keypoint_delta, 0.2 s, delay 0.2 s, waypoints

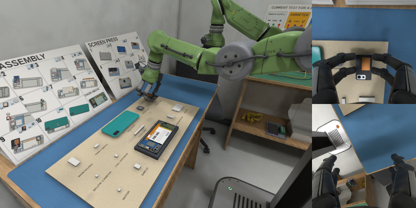R 267 257 787, -1 100 -2, -63 1 78, 126, tips 18 -74 147, 18 74 147, -18 74 147, -18 -74 147. L -40 372 685, -21 97 12, 50 0 87, 32, tips 18 24 130, 18 -24 130, -18 -25 131, -18 25 131. Base. Camera 1239, 0 53 85, 100 0 0

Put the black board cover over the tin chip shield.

R500500499500500501499499500 L503499409500499503496499495t500499499i500500500m500503499r500497499 B500500500
